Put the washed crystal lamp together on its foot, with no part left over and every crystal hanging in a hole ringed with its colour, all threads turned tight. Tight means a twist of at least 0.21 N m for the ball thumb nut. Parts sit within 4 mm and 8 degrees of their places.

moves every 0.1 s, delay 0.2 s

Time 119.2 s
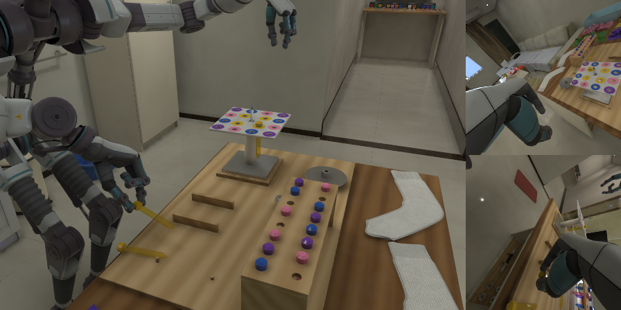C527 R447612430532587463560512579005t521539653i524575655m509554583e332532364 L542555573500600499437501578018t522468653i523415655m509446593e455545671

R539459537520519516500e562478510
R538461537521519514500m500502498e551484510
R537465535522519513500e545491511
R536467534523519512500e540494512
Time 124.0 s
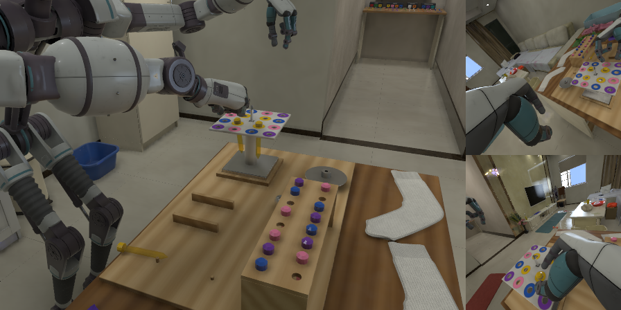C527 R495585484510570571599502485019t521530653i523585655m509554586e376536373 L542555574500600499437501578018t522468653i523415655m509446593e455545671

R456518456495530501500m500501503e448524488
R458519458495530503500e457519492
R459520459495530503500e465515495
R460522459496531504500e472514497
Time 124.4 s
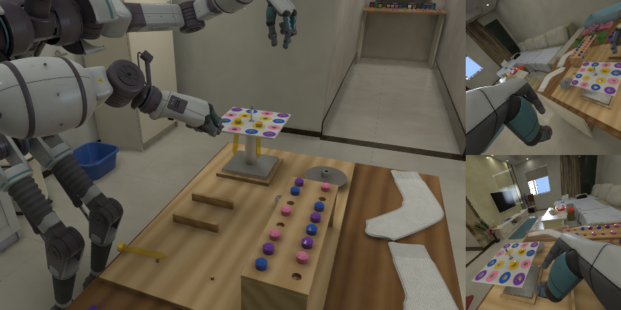C527 R479592466534574558585501448020t521530653i522586655m509554592e354546367 L542555573500600499437501578018t522468653i523415655m509446593e455545671

R460522460496531504500e480511499
R461522461496531505500e488510500
R462523460496530506500e491511501
R462525460497530506500e494511502
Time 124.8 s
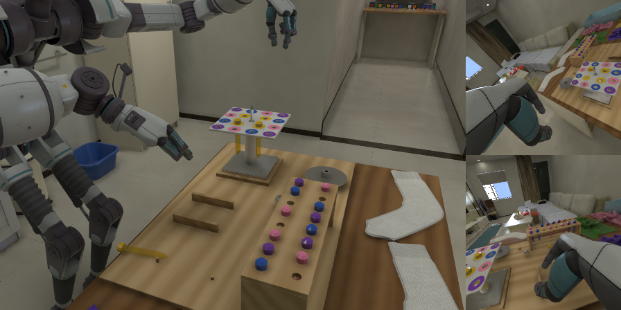C527 R464600448551578536556501417020t521529653i522586655m509555593e344551366 L542555573500600499437501578018t522468653i523415655m509446593e455545671

R461525459497531507500e495511501
R460525457498531507500e493510501
R460526457498530507500e491509500
R462526458499527506500e488508502
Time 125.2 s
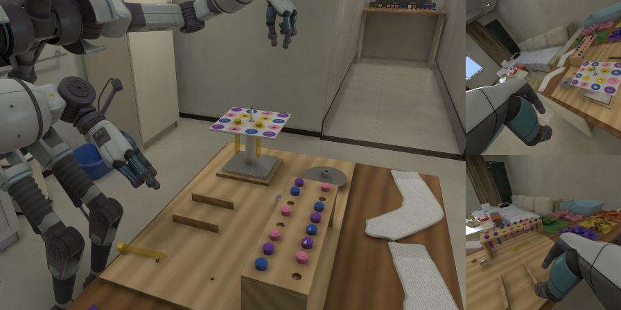C527 R448609431556582511518501402020t521529653i522586655m509555593e339555366 L542555573500600499437501578018t522468653i523415655m509446593e455545671

R466524462499524506500e488506501
R473519468499519505500e488503500
R481514479499512504500
R489509488500507503500
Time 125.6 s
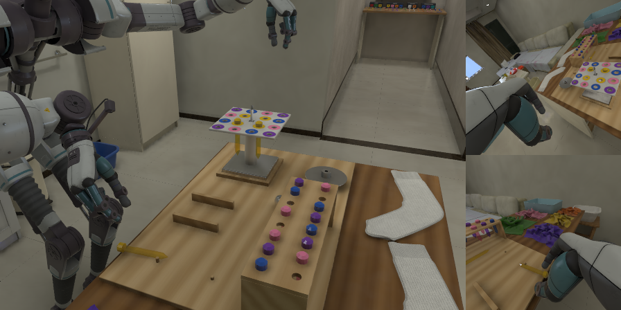C527 R434618414551585491482501402020t521529653i522586655m509555593e333557366 L542555573500600499437501578018t522468653i523415655m509446593e455545671

hold
hold
hold
R500500500
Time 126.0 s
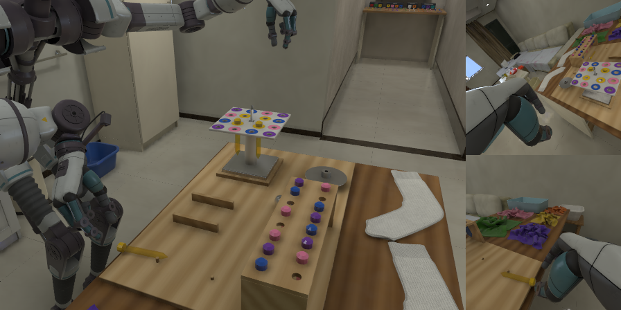C527 R429621409548587487474500403020t521529653i522586655m509555593e331557367 L542555573500600499437501578018t522468653i523415655m509446593e455545671

R500501500
R504507498
R508514497
R512522496
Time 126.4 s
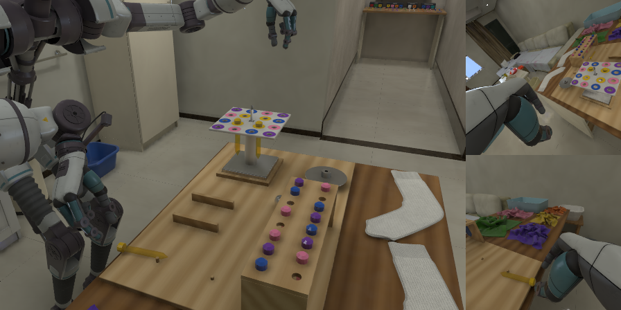C527 R430622409548587487474500403020t521529653i522586655m509555593e332557367 L542555573500600499437501578018t522468653i523415655m509446593e455545671

R514525495
R513523496e510508501
R510517497e508504500
R504510499
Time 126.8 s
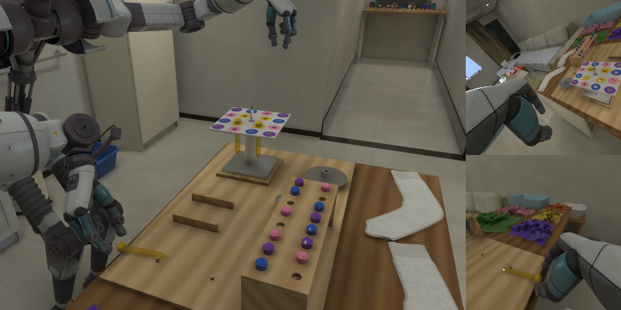C527 R435631407548587487474500403020t521529653i522586655m509555593e336562368 L543555573500600499437501578018t522468653i523415655m509446593e455545671

hold
hold
R501501500
hold
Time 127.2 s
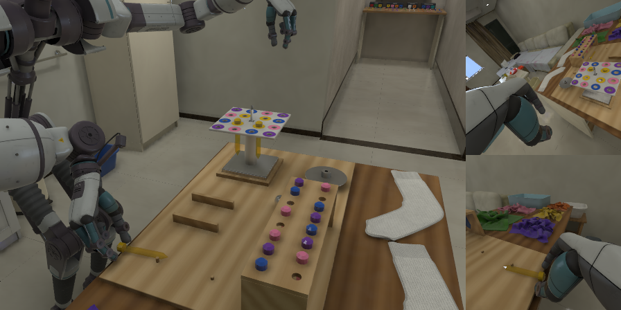C527 R436633407548587486474499403020t521529653i522586655m509555593e337562368 L542555573500600499437501578018t522468653i523415655m509446593e455545671

Rt500503500i500496500
Rt500505500i501494500
hold
R501501500501499500500t500504500i501492499
Rt500504500i501493499
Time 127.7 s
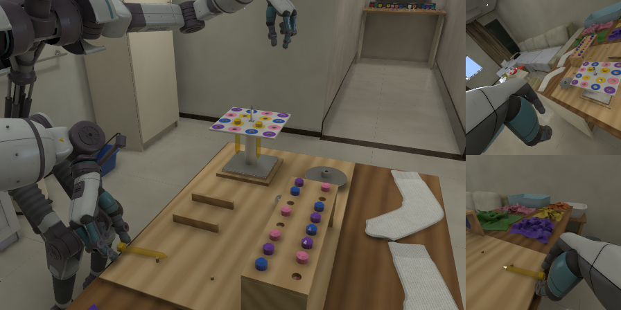C527 R436633407548587486474499404015t521533653i523583655m509555593e337562368 L542555573500600499437501578018t522468653i523415655m509446593e455545671

Ri501493500
R500501501t500504500i501495500
Rt500504500i501495500
Rt500504500i501493500
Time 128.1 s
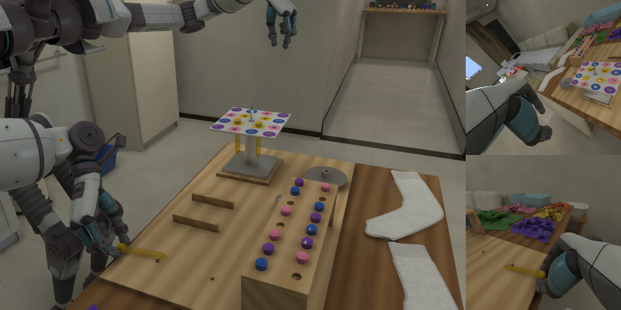C527 R436633407548587487474500403008t521537653i524577655m509555593e337562368 L542555573500600499437501578018t522468653i523415655m509446593e455545671

Rt500501500i500496499
Rt500505498i500492497m500500498
Rt501510497i502489496m500499496
R501496500t501512496i502488496
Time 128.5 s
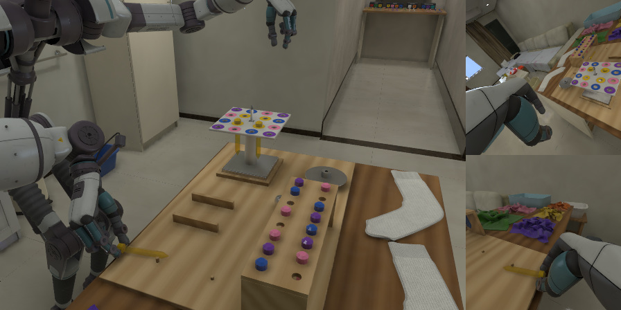C527 R436633407548587487474500403007t522538653i524575655m509555593e337562368 L542555573500600499437501578018t522468653i523415655m509446593e455545671

R500487500t501512497m500500496
R504475503500497503500t501509498i501490497m500500496
R511465510501490508500t501505499i501493498m500500496e509482497
R520461518502484513500i501494499m500500496e520478497
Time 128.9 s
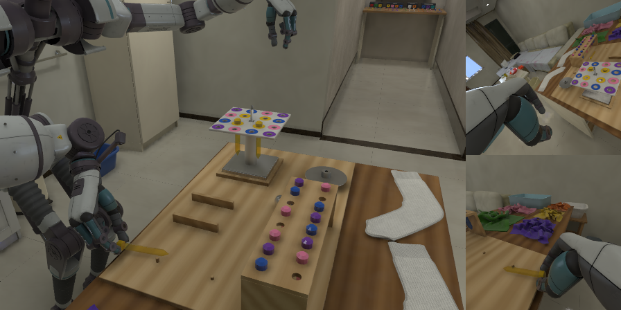C527 R437628407547587488476500403005t521539653i524575655m509554587e336560367 L542555573500600499437501578018t522468653i523415655m509446593e455545671

R527461525502479517500m500500496e532478499
R531465529501477520500t501505499i501495499e541481501
R532467529499475520500m500501498e547481505
R531469529497475520500e550480507
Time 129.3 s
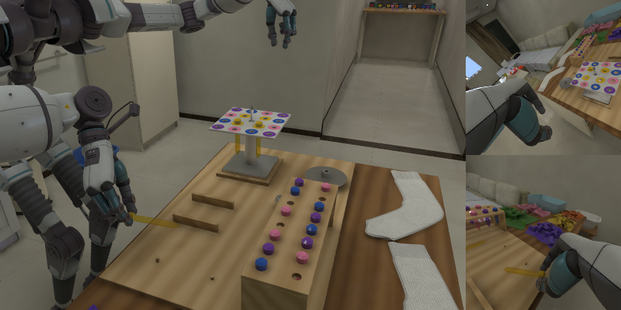C527 R444615416532595499498499400006t521539653i524575655m509554583e344554367 L542555573500600499437501578018t522468653i523415655m509446593e455545671

R529473530496476520500e553479510
R529473530494476519500e555478514
R529475530492476518500e555478517
R528476531491476518500e555474520
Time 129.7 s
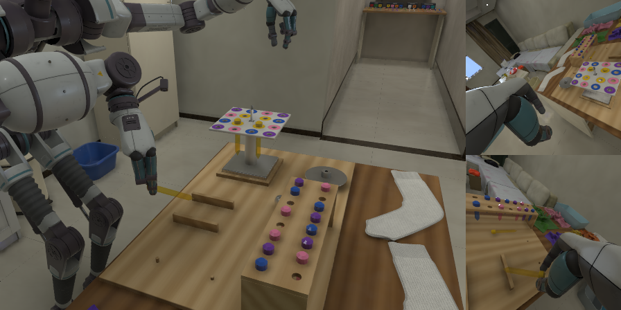C527 R456602429501600499535499406006t521538653i524575655m509555582e369544371 L542555573500600499437501578018t522468653i523415655m509446593e455545671

R527477532490476517500e555457524
R527477532488475515500t501506499i500494498e554438530 Le499497501
R527477532487475514500e551425537
R526477533486476513500t501507498i500493498m500500499e547420545
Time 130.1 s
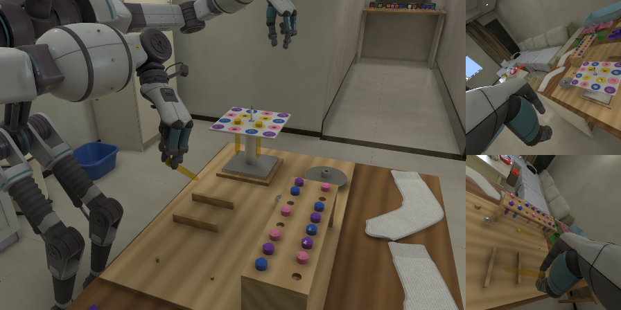C527 R467593440479596482565499424006t521538653i524575655m509555582e392527380 L543555573500600499437500578018t522468653i523415655m509446593e456545671

R526478533485476513500t501509498i501492498m500500498e543423552
R526478533483476511500t501510497i501491497e539442552
R526479534483476509500t502511497i502489497m500500498e535463549
R526480536483476507500t502512497i502488496e531474546
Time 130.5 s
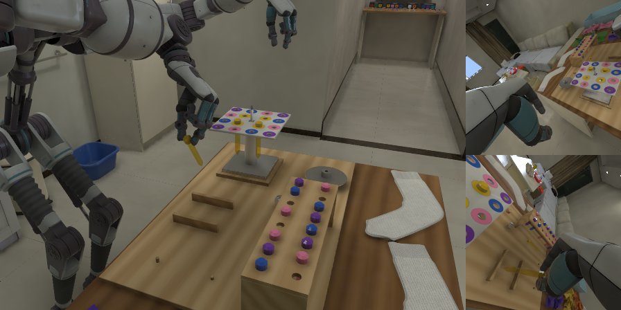C527 R477583452473584453586500450006t521539653i524575655m509555580e410498400 L542555573500600499437501578018t522468653i523415655m509446593e455544671

R527479536482476506500e528475547
R527478538481476505500e525475548
R529478541480476503500e523483544
R532477543484479501500
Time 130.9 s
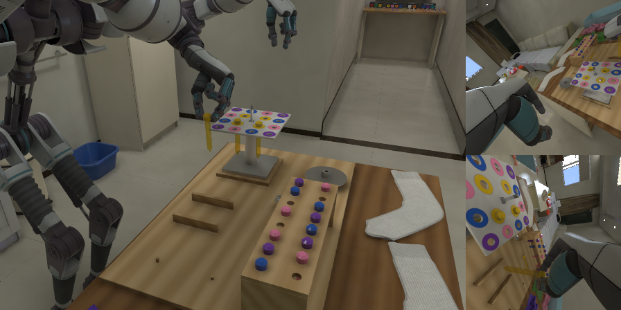C527 R488574465486567427598500481006t522539653i524574655m509555579e422488419 L543555573500600499437501578018t522468653i523415655m509446593e455544671

R536476545489486500500
R539474546495493500500e519492544
R541476547498497500500e520496547
R542479549e523513540
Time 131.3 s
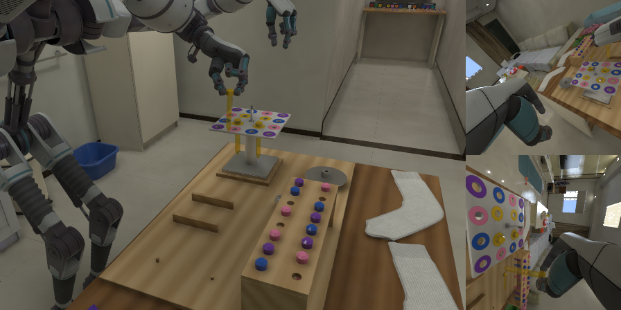C527 R503564483501553415600501501006t522539653i524574655m509555579e430484437 L542555573500600499437501578018t522468653i523415655m509446593e455544671

R543486550e529540532
R538499543e531559525
R530515531e526563518
R518523518e518555510
